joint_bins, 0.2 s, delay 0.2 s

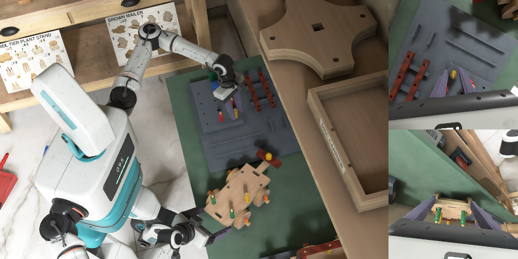R joints 87 41 -110 123 -132 32 -142, 420 22 61, 31 65 -70, -91 42 0, 110. L joints 63 95 -71 108 -88 72 -13, 378 486 65, 15 -7 -99, -43 -90 0, 35. Torso joints 288. Base. Camera 735 -601 1587, -27 52 -81, 95 30 -12

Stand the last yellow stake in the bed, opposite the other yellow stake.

128 128 128 128 128 128 128 199 128 128 128 128 128 128 128 13 128 128 128 128
